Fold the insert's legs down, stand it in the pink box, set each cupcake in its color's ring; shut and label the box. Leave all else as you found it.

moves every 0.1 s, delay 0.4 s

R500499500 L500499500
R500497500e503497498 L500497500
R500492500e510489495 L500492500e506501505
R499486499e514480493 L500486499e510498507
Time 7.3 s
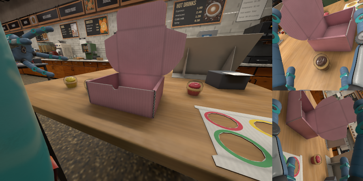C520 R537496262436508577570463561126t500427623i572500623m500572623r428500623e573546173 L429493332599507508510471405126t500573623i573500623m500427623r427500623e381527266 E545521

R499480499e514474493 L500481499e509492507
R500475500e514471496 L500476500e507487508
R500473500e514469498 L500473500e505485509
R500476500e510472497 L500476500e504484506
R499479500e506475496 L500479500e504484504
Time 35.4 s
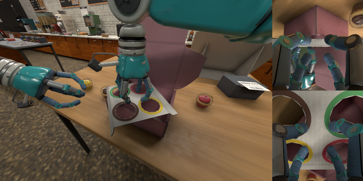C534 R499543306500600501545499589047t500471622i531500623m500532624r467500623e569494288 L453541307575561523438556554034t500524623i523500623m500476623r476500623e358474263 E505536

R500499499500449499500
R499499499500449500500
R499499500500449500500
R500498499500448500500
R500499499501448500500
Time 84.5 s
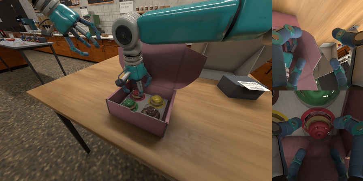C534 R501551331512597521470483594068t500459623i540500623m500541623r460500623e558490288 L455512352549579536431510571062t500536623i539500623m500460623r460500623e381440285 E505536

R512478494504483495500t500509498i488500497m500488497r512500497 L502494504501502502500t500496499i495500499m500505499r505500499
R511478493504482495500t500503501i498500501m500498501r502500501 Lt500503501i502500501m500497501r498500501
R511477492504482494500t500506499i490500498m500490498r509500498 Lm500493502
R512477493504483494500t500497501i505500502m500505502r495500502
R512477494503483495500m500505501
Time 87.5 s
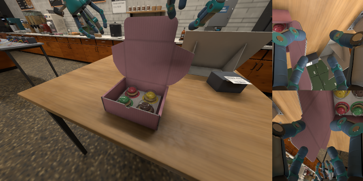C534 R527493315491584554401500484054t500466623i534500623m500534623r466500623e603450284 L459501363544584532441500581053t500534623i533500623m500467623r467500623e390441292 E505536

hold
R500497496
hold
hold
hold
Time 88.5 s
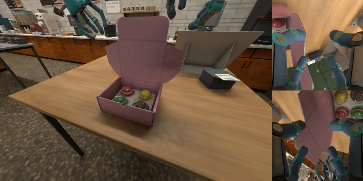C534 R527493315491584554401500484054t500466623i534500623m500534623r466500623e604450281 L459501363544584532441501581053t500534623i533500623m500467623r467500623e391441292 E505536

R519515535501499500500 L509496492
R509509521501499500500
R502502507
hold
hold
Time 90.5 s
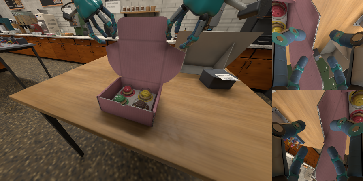C534 R534507335489584554401494489054t500466623i534500623m500534623r466500623e608461281 L471506357543584533433506574053t500534623i533500623m500467623r467500623e397437294 E505536

R498505497499515506500 L501505496496485496500e510489500
R498500495500516506500 L499500494496485496500
R497500495500515506500 L499500493496485496500
R497500495500515506500m500499500 L499500493496484496500
R497500495500516506500t500501500 L499500494496484496500
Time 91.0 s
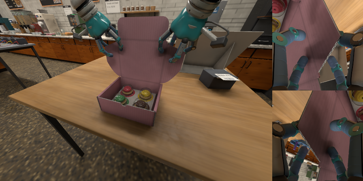C534 R531518338491584554402483510054t500466623i534500623m500534623r466500623e604470283 L475518357543584535420517557054t500534623i533500623m500467623r467500623e402441297 E505536

R497499496500516506500e493504503 L500500494496484495500
R496499496500516506500e492503503 L501500494496484495500e503496499
R496500496501516506500m500499500 L502500494497484495500
R495501496501516506500 L501500494497484495500
R495501496501516506500 L502500494497484494500m500498501
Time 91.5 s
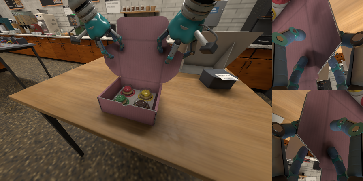C534 R530519335498583555411473538055t500466623i534500623m500534623r466500623e601474284 L474518355538583540409527531054t500534623i533500623m500467623r467500623e407434296 E505536

R494501496502515506500 L503500493498484493500
R493499495505514507500 L503499492499486492500
R492496495507513508500 L504496491500488490500t500499501m500497501
R490495496508511508500m500502501 L505495490501488488500
R489496497508510508500 L506496490501489488500m500497500
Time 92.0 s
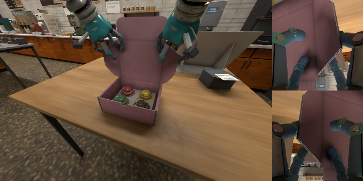C534 R528519334505582556430463561053t500466623i534500623m500533623r466500623e596477286 L475519352533582546407537502052t500534623i533500623m500468623r467500623e408432296 E505536

R490496497508511509500 L507496492500489487500m500499500
R491496499508512510500m500501500 L507496494500488487500t500497499m500501500
R493497500508511510500t500503500 L506496495499488487500
R494497500507510509500 L505497496498490488500t500496499e493514501
R496497500504506506500 L504497497499494492500t500496499
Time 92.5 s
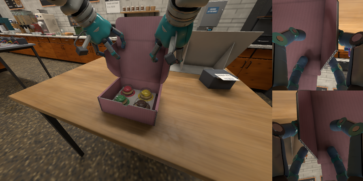C534 R523518332507575565451446568055t500465623i534500623m500533624r466500623e591482287 L477518347538575554418554482057t500536624i533500623m500465624r467500623e401438296 E505536

R499495499 L501495497
R499484492t500503499 L497483493t500496499
R498470486500500500500e497483505 L494469488t500496499
R497462482e496476506 L492463485
R500464483500499501500t500498499i504500500m500504500r496500500e502469505 L494464485501500501500t500501499i504500500m500497500r496500500
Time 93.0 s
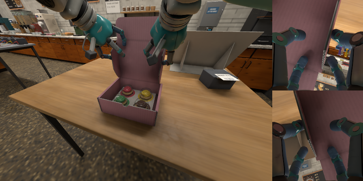C534 R520517333508569572471432568055t500466624i534500623m500534623r466500623e587487287 L480517346541569560433568469055t500535624i533500623m500466624r467500623e396447296 E505536

R517477491501494505500t500492500i508500500m500508500r491500500e530482493 L509472489504500505500t500510499i511500500m500489500r489500500
R534491500502490510500t500491500r492500500e558500478 L525481492507500508500t500512500
R539498505502487513500 L536484493510501510500
R532500505502486513500 L535485493510501510500
R521500506502486512500 L532484493510501510500e546483506
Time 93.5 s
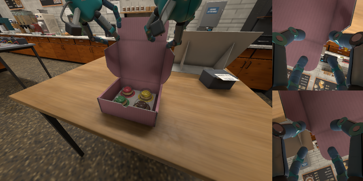C534 R520503327507569572471432567054t500467623i535500623m500535624r466500623e587477289 L477502341542568560433568469053t500532623i534500623m500466624r466500623e392437291 E505536

R516502507502487512500i501500500 L529486493509501509500
R515505509503487513500 L520491496506500506500
R512507510503486513500 L507496499
R508508510502486512500
R507507509502488512500
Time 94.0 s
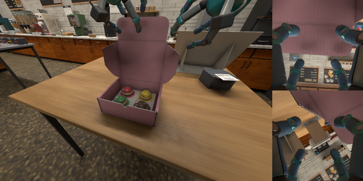C534 R536502329472564572473423558070t500458623i541500623m500542623r458500623e617480273 L495493337530563572420558482074t500544623i544500623m500456624r456500623e412428295 E505536

R506504505502493508500
hold
hold
hold
L505501514500499500500
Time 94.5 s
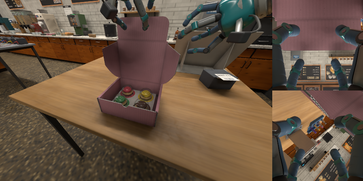C534 R541507334443551565480415549070t500458623i542500623m500542623r458500623e630484258 L498491336527562574418555484075t500544623i544500623m500456624r456500623e419426295 E505536

R500499499 L511504528500497500500
L510511528501497500500
L507517521503498499500
L504518511506499498500
L501515504509499497500e506517507
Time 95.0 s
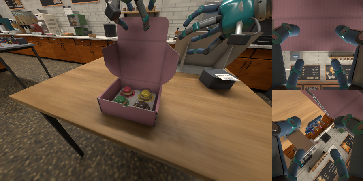C534 R541506334442550564480415548070t500458623i542500623m500542623r458500623e630484257 L499492341527562574419556483075t500544623i544500623m500456624r456500623e420427296 E505536

L500509498513500496500e503515506
L499503495516500495500e501517506
L498501494516500494500e500519506
L499501494516500494500m500501499e504517505
L499502495516500495500
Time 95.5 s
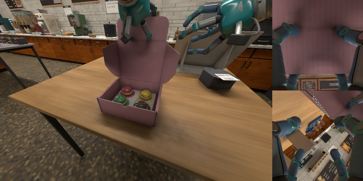C534 R541507334442550564480415548070t500458623i542500623m500542623r458500623e630484257 L502501349526552581421560486075t500544623i544500623m500456624r456500623e426436301 E505536

L499502495516500495500
L498502494517500495500
L498503494516500495500
L498505494513499496500m500502500r502500499
L498507492509499497500
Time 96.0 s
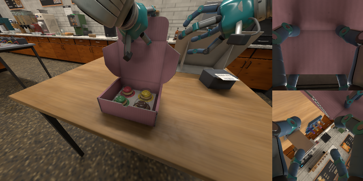C534 R541507334442550564480415548070t500458623i542500623m500542623r458500623e630484257 L502501347530523592428569506075t500544623i544500623m500455623r455500623e427445303 E505536

L497511490505500498500i501500500m500503500e508513501
Re501497500 L496515489r503500500
L496518491i501500500
L497518492m500505500r505500500
L497519493m500505501r505500501
